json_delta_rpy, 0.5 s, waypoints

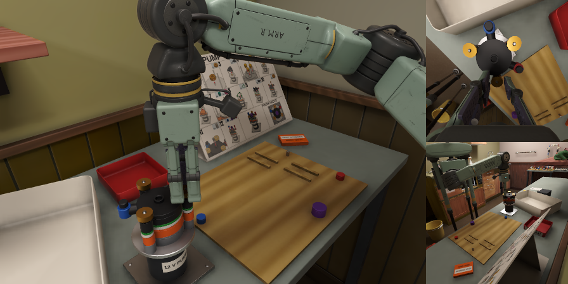R 567 261 961, 0 0 -100, 96 -29 0, 29. Base. Camera 200 349 1237, 83 -31 -47, -36 -93 -2

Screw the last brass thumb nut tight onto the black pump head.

{"arm": {"position": {"x": -0.1, "y": -0.1, "z": 0.0}, "rotation": {"roll": 0.0, "pitch": 0.1, "yaw": -4.3}, "grip": 0.11}}
